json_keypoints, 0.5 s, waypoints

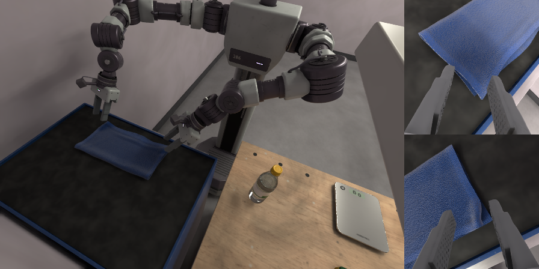R 602 -452 70, 49 -13 -86, -26 -97 -1, 44. L 597 -148 69, 40 -57 -72, -82 -57 0, 44. Camera 934 97 613, -62 -21 -76, -41 91 9
{"right": {"points": [543.3, -436.2, 173.3, 610.3, -420.6, 69.8, 593.4, -482.6, 69.5]}, "left": {"points": [549.0, -79.3, 154.8, 570.7, -166.2, 68.8, 623.1, -129.6, 68.8]}}

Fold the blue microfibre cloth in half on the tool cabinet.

{"right": {"points": [552.5, -424.6, 173.5, 618.0, -402.7, 70.3, 607.7, -466.2, 70.3]}, "left": {"points": [552.5, -83.3, 155.8, 567.6, -168.9, 67.2, 622.4, -135.9, 67.7]}}
